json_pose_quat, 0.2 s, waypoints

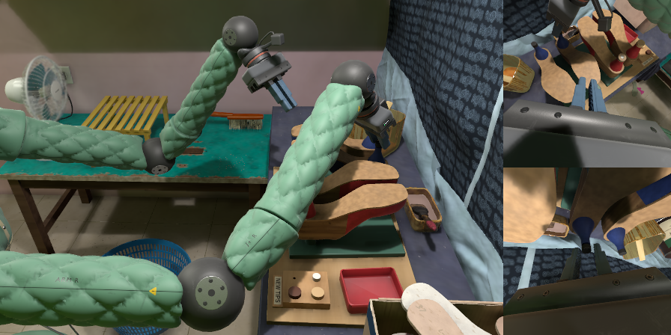R 1071 -36 176, 51 16 -85, -31 95 0, 25. L 881 75 246, 41 -60 -68, -88 -46 -13, 8. Base. Camera 574 -813 699, 19 81 -56, 97 -25 -3
{"right": {"position": [1.071, -0.036, 0.176], "rotation": [0.273, -0.149, 0.949, 0.044], "gripper": 0.025}, "left": {"position": [0.881, 0.075, 0.246], "rotation": [0.153, 0.771, -0.498, 0.367], "gripper": 0.008}, "base": [0.000, 0.000, 0.000]}

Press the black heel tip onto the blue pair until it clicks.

{"right": {"position": [1.072, -0.036, 0.193], "rotation": [0.273, -0.149, 0.949, 0.043]}, "left": {"position": [0.880, 0.075, 0.246], "gripper": 0.009}}
